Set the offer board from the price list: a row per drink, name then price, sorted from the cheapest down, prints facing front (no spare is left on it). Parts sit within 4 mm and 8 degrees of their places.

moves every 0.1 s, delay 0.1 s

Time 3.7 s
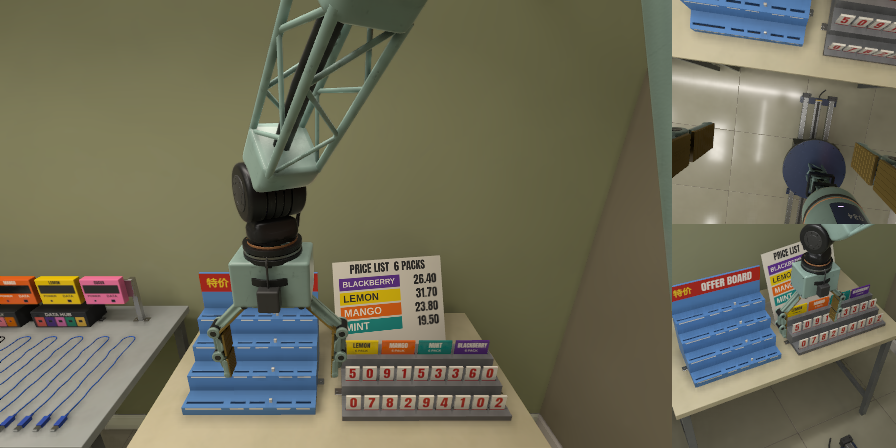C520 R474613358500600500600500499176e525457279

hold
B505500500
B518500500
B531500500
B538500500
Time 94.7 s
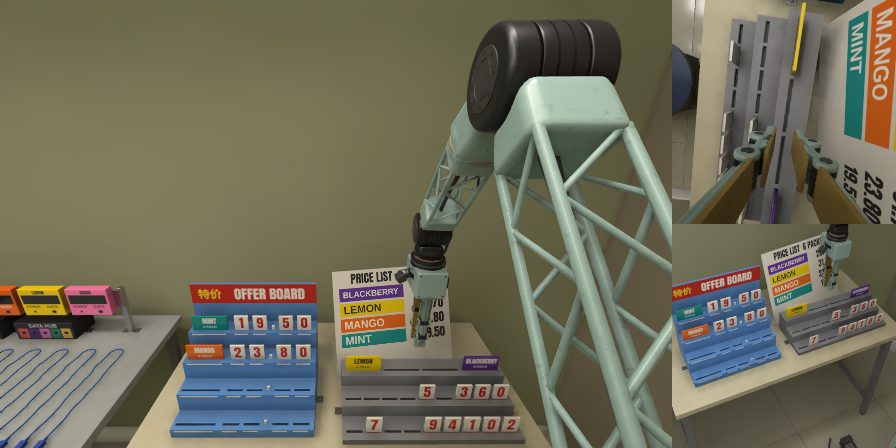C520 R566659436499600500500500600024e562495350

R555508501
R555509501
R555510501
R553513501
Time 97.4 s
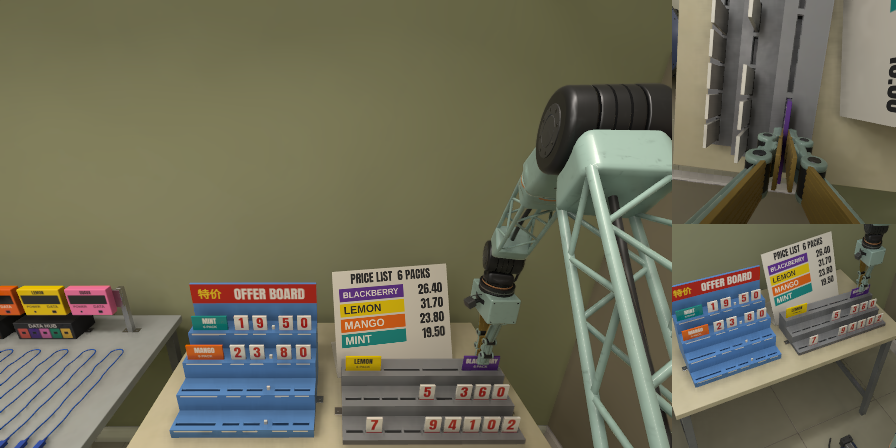C520 R612677436500600500501500600004e587507357

R487466499
R472466498
R460470497
R452478496
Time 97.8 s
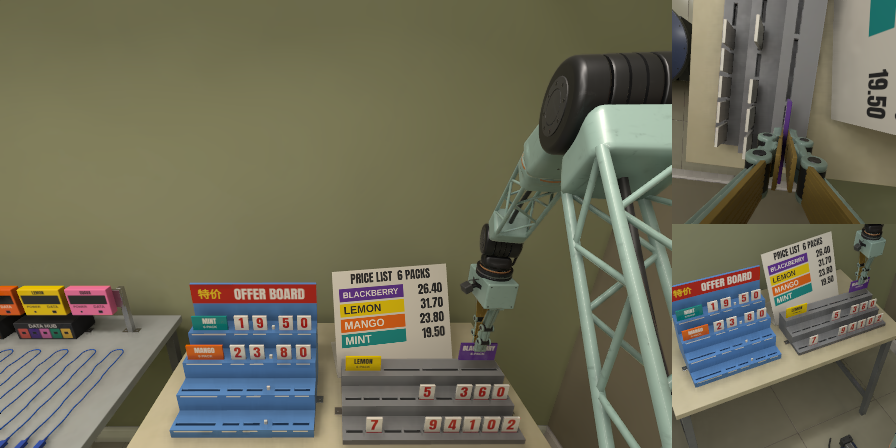C520 R603663435500600501501499600004e578497350

R449483496499499501500
R447489496
R447491496
R446494496
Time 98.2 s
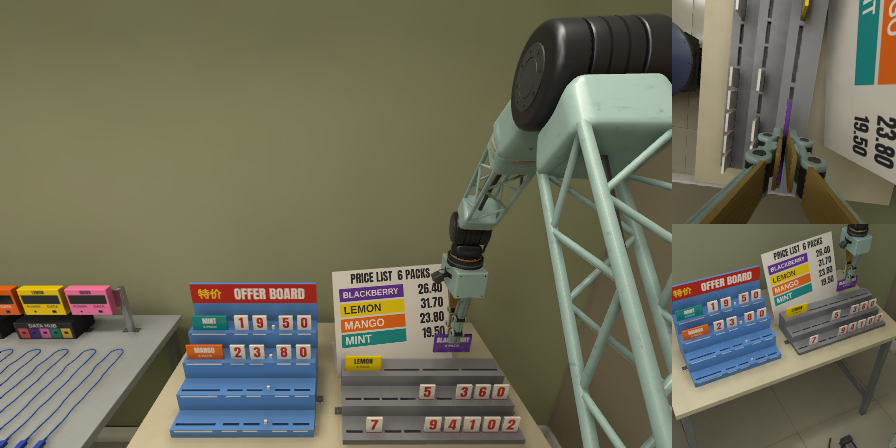C520 R580656434501600501500499600004e565492346

R446496496
R446497496
R446499496
R446500496
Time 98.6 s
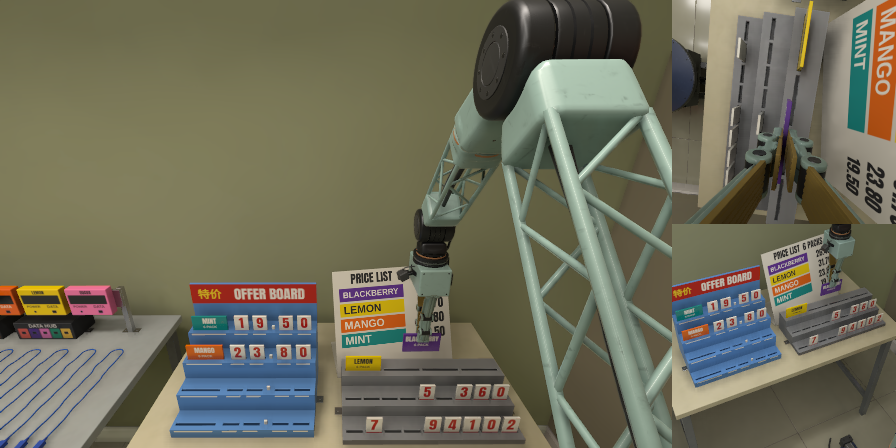C520 R556654432501600500500500600004e551489345

R446501496
R445501496
R446502496
R446502496
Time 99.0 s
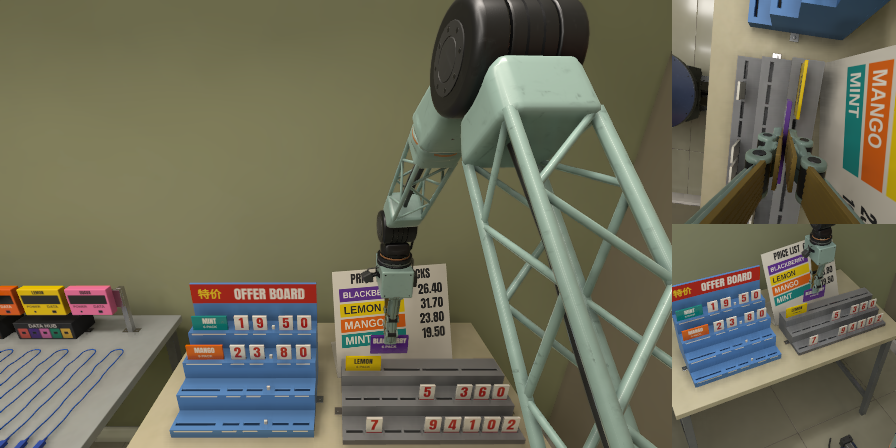C520 R532654430501600500500500600004e538489344

R446503496
R446503496
R446504496
R446504496
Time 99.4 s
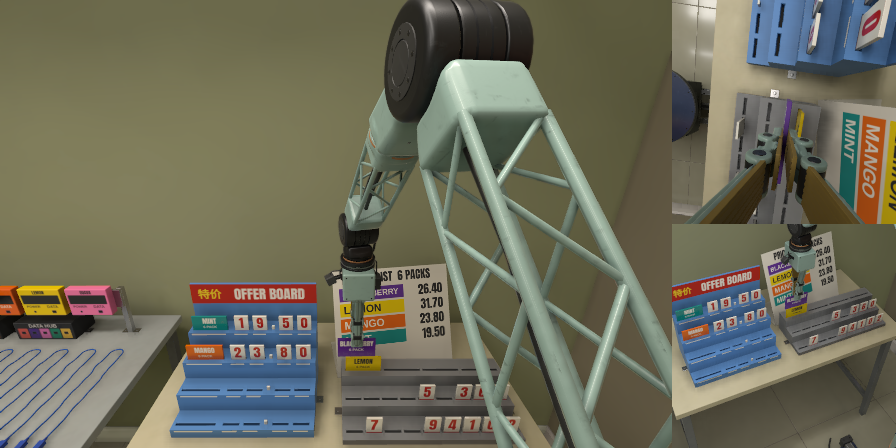C520 R508656428501600500500500600004e524491344

R446504496
R446504496
R447505496
R447505496
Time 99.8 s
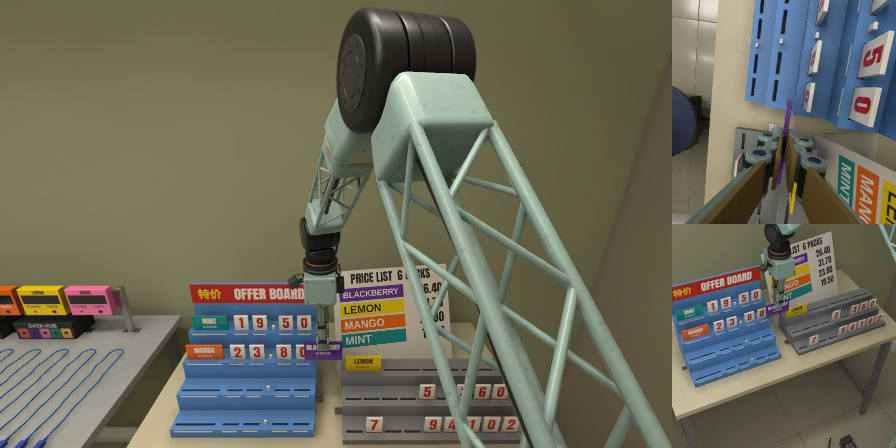C520 R484657427501600500501500600004e511495344

R446505496
R446506496
R447507496
R447506496
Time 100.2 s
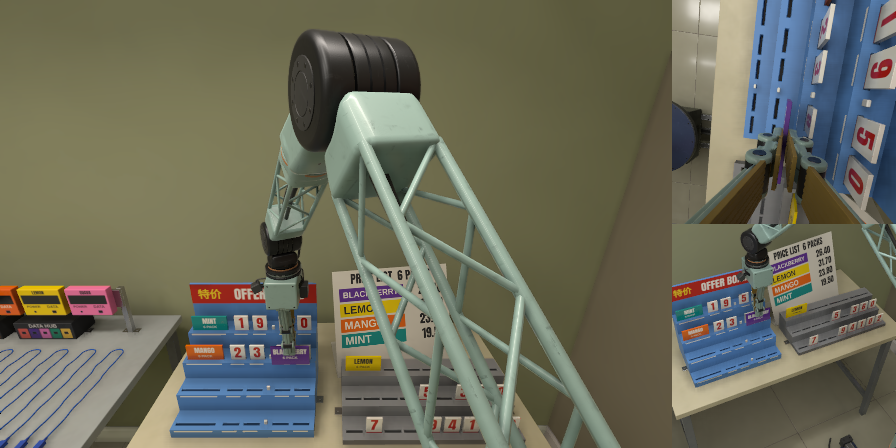C520 R460660425501600500500500600004e497500344

R446506496
R446508496
R447508496
R447509496
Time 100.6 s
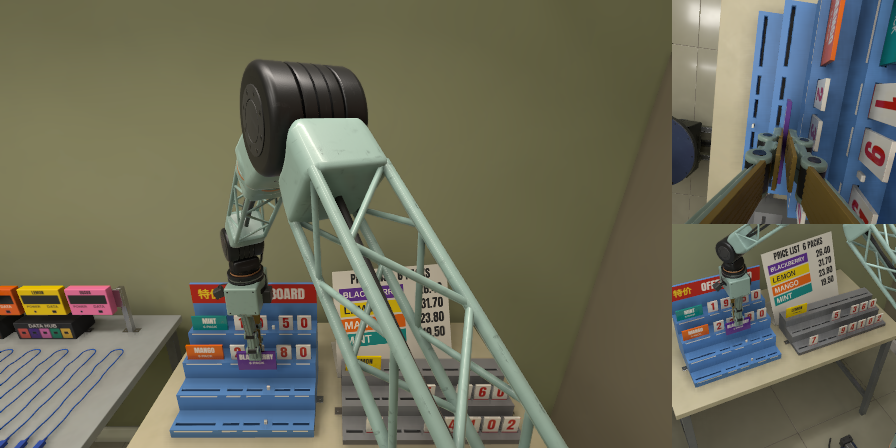C520 R436663423501600499501501600004e483508344

R447510495
R448513496
R450515496
R457517497
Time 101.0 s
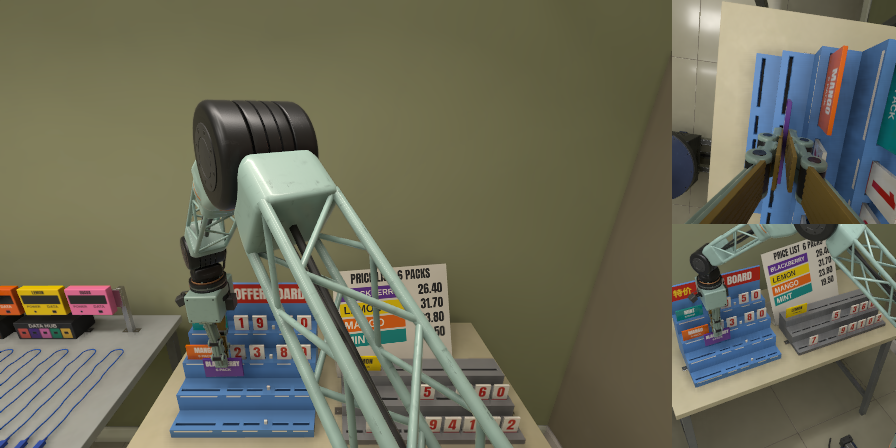C520 R413668421502600499500501600004e469519344

R466518498
R480517499
R492514500
R499508501
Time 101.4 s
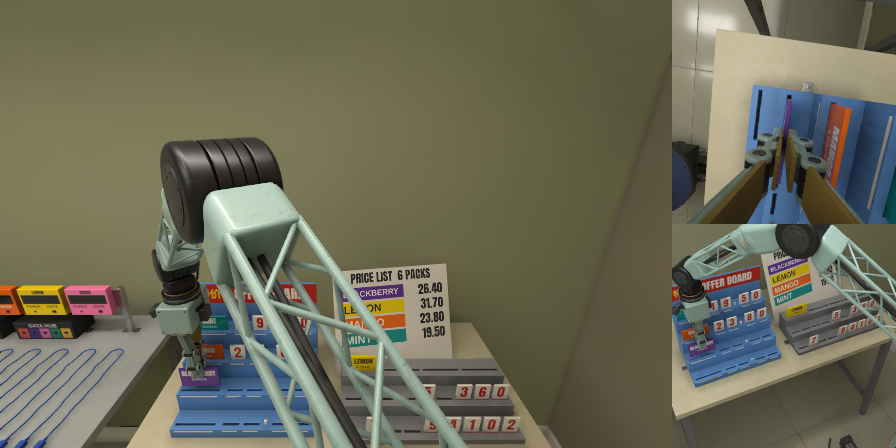C520 R400675420501600500500500600004e462526345

hold
hold
hold
R501502500
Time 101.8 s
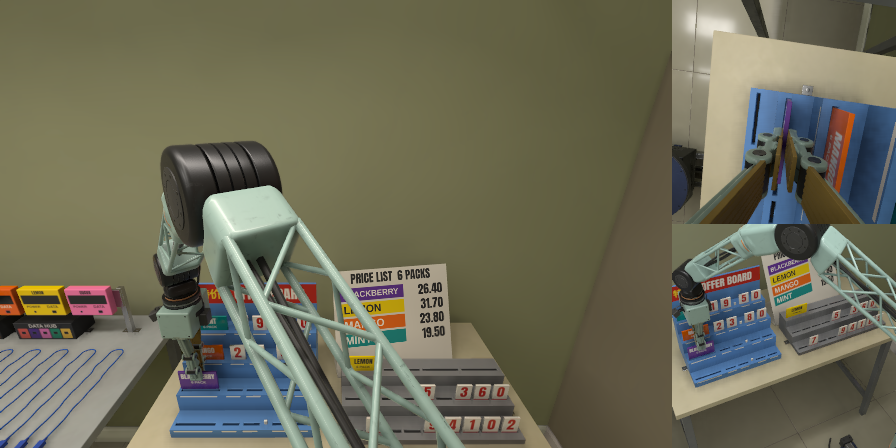C520 R400676420500600500500500600004e462526345

R501505500
R500509500
R500511500
R500509500
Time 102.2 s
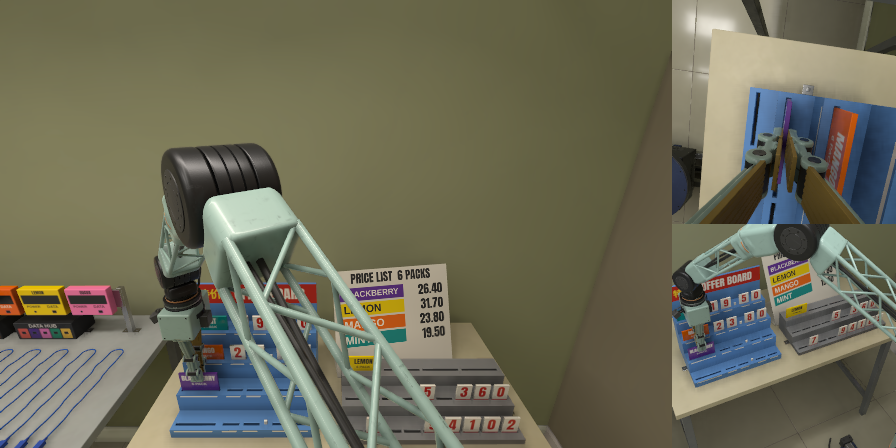C520 R400679420500600500500500600004e462528346

R500506500
R500503500
hold
hold
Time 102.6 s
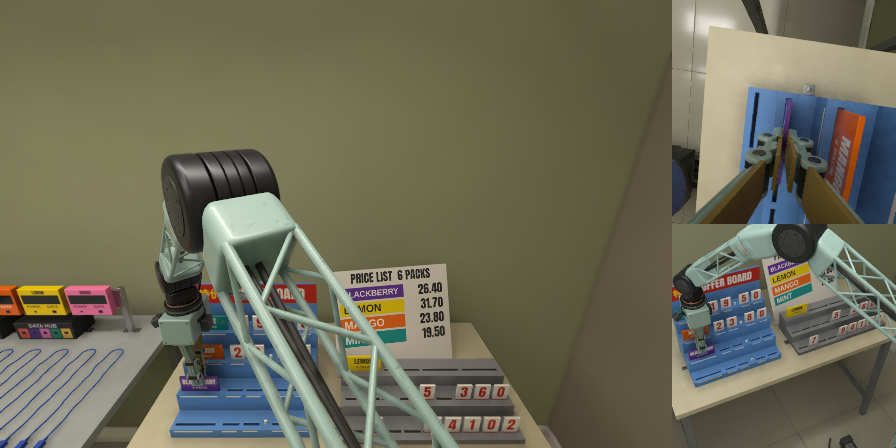C520 R400682420500600500500500600004e461529346

R500500500500500500512
hold
hold
hold
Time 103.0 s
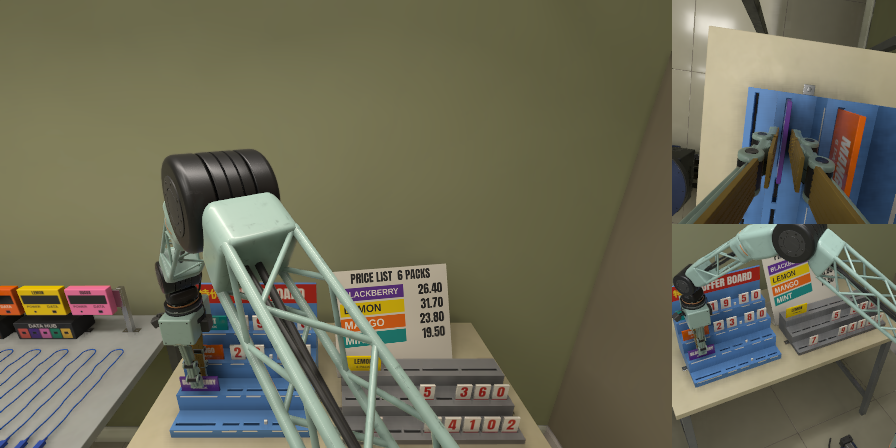C520 R400682420500600500500500600018e461529346

R500499500
R500491500
R502482500
R509477499
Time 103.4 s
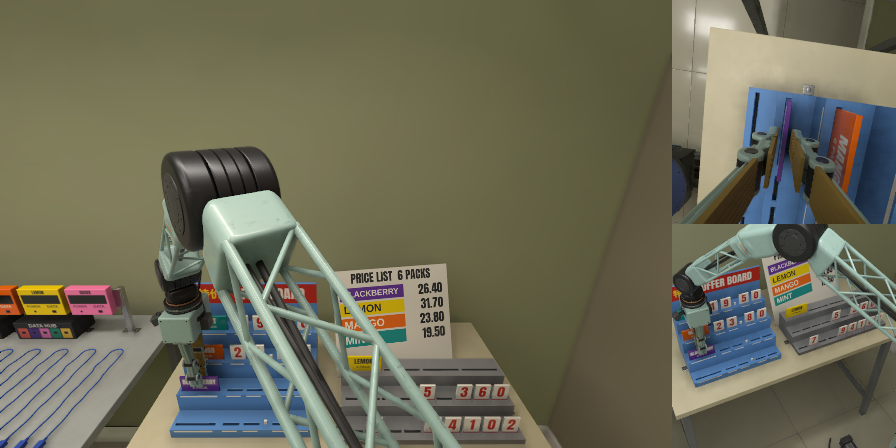C520 R400678421500600500500500600018e462527345

R518477498
R533481497
R546485496
R553491496
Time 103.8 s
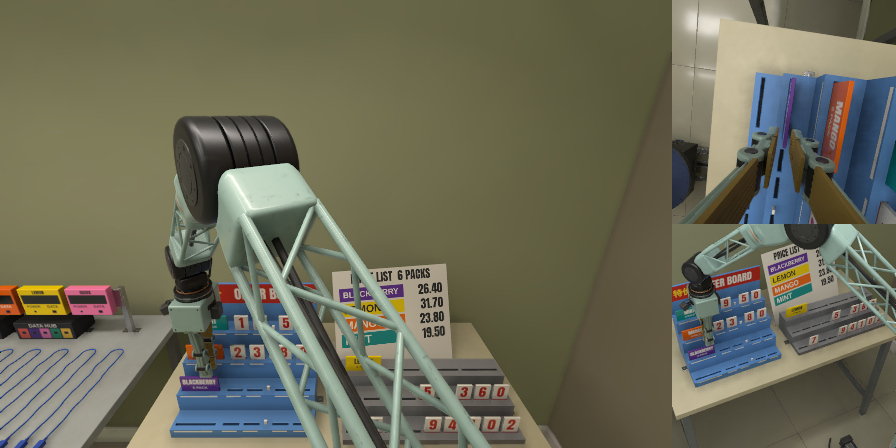C520 R414670419499600501500499600018e472515342

R554495496
R555498496
R554499496
R554501496
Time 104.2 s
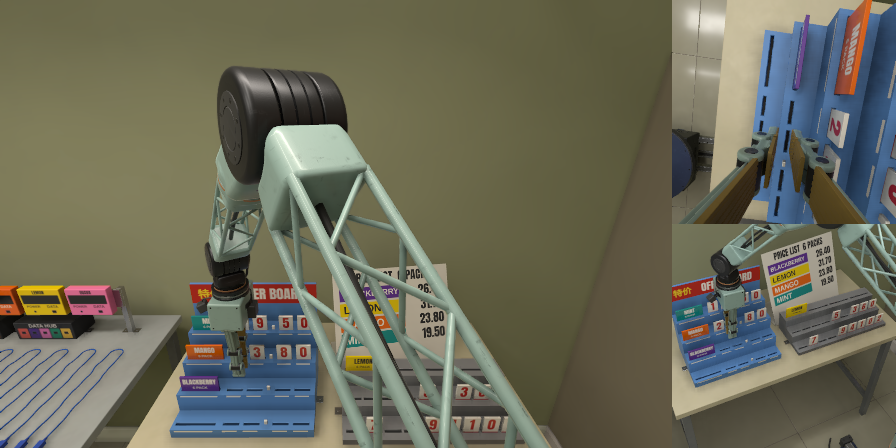C520 R438668417498600501500499600018e486505342

R555502496
R555503496
R554503496
R554504496
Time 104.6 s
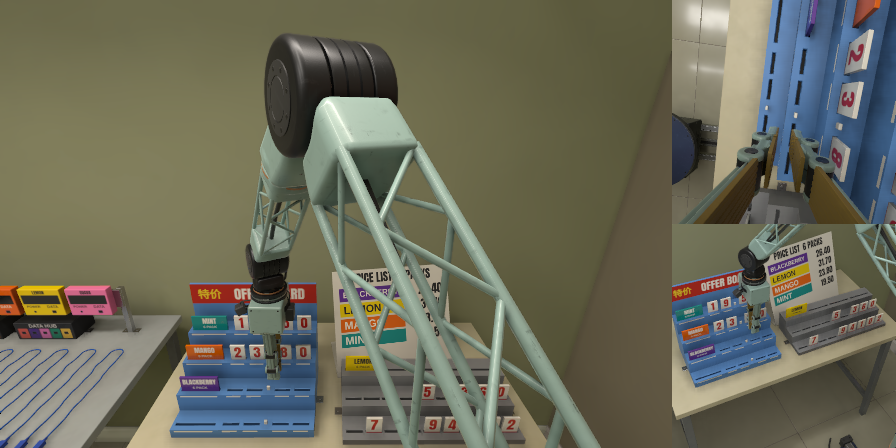C520 R462669415498600501500499600018e499498342

R554503496
R554503495
R554504496
R554504496
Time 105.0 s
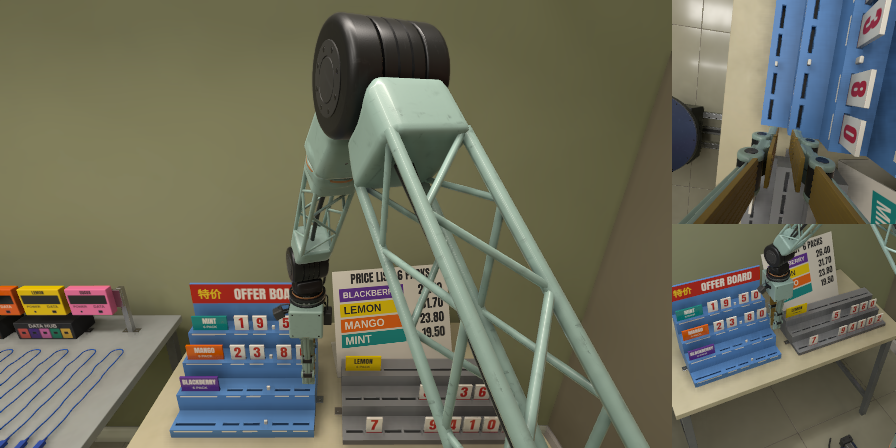C520 R486671413498600500500500600018e513494343

R554504496
R554505496
R555504496500501498506
R554504496
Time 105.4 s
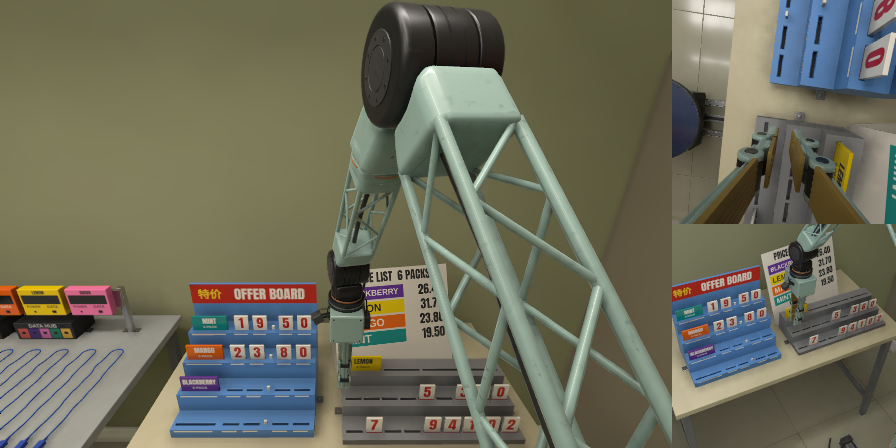C520 R511673411498600501501500600018e527491344

R554503496
R554504496499500498500
R555504496
R554505496
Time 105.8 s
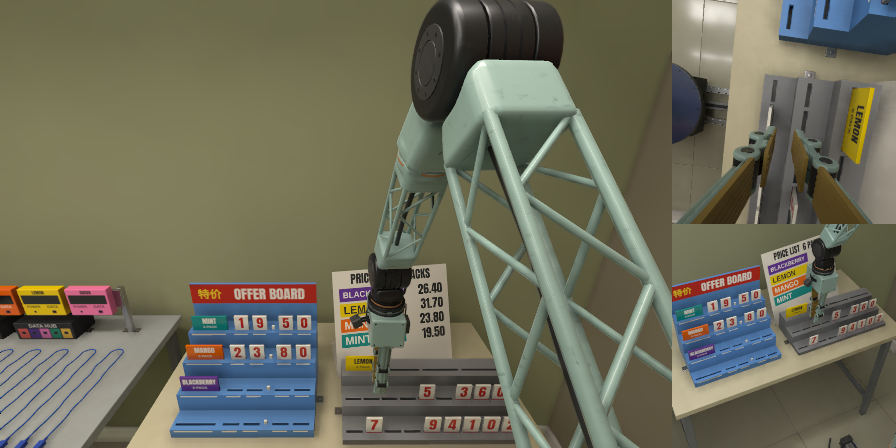C520 R534674408498600500501500600024e541490345

R555504496
R554504496
R554504496
R554505496
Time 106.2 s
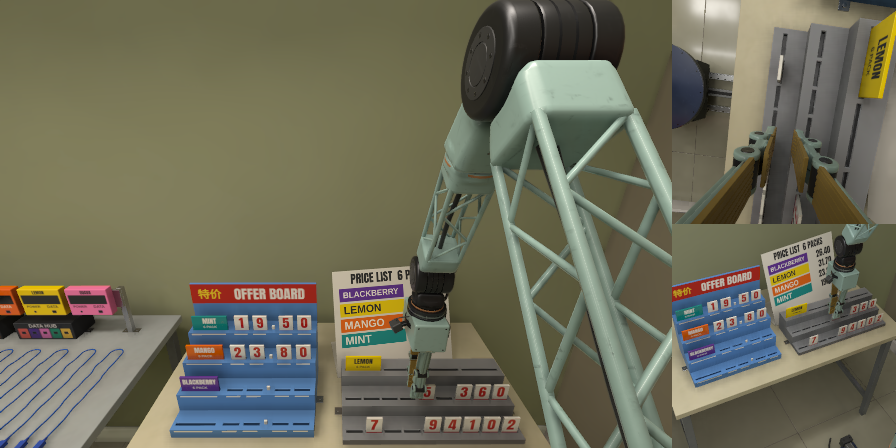C520 R559676406498600500501500600024e556490345

R555505496
R555505496
R554505496
R554506496
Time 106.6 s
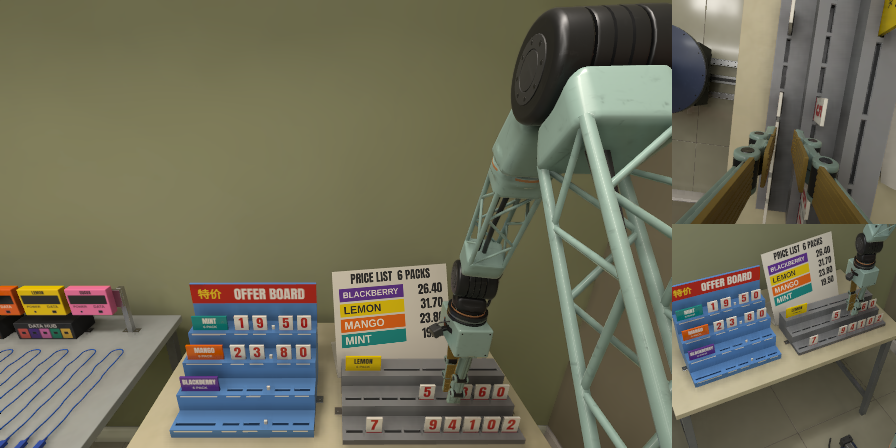C520 R583678404498600500501500600024e572492345

R555507496
R554510497
R552514497
R549521497
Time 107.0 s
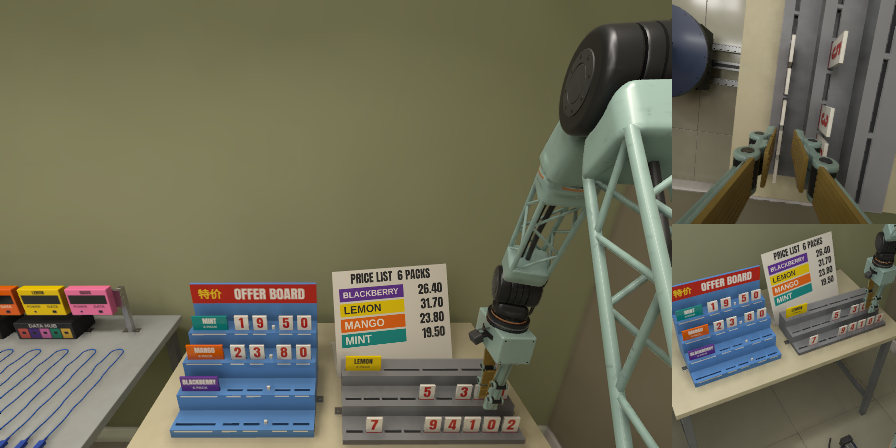C520 R606683402498600500501500600024e588496346

R543525498
R529530499
R514530499
R505525501
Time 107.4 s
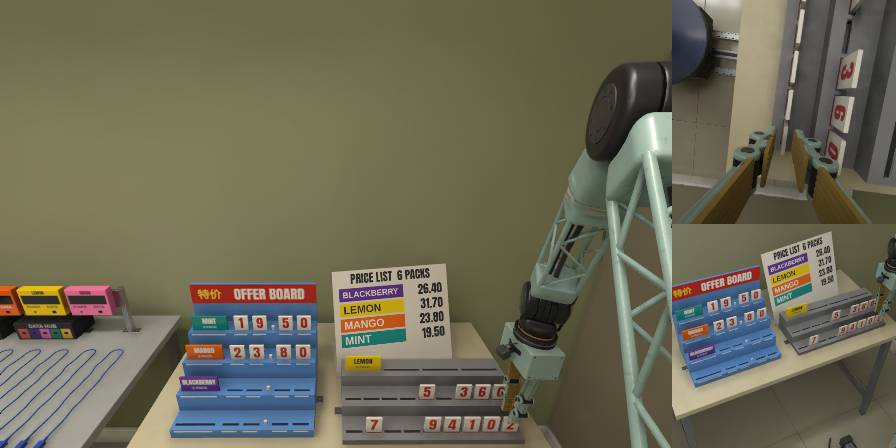C520 R620695401498600500501500600024e599506351

R501517501
R499508501
hold
hold
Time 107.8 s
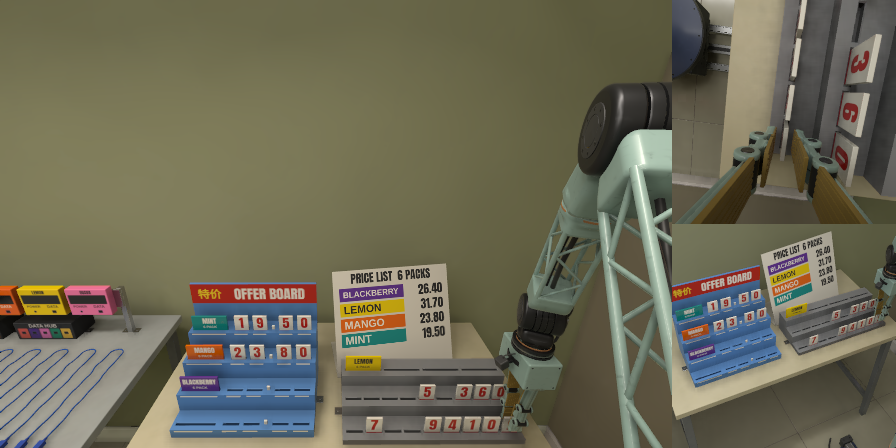C520 R620699401500600500501500600024e599509354

R500500500
R500501500500500500476
hold
hold
hold
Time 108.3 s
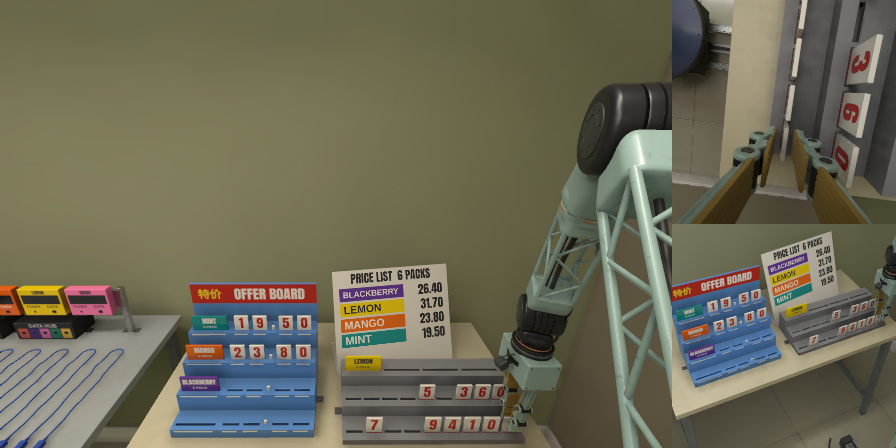C520 R620699401500600500501500600016e599509354

hold
hold
hold
hold
